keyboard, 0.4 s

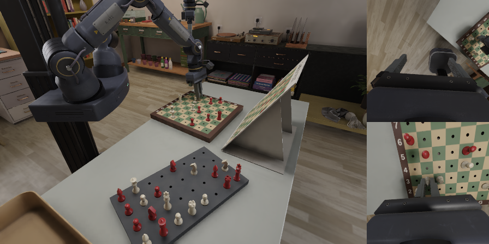R 68 411 880, 14 98 -11, -61 0 -79, 12. L 32 180 1186, 0 100 0, -2 0 -100, 110. Base. Camera 468, -1 55 84, 100 2 0

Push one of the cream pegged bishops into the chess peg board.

R> r1 z12
